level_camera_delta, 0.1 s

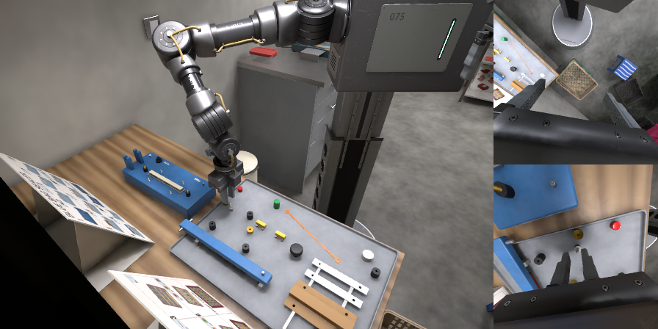R -75 649 628, -1 100 0, 62 0 79, 22. L 536 249 600, 0 100 0, 100 0 -5, 110. Camera 714, -2 64 77, 100 2 0

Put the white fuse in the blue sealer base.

R506506498500500499500 L500500501500500500500
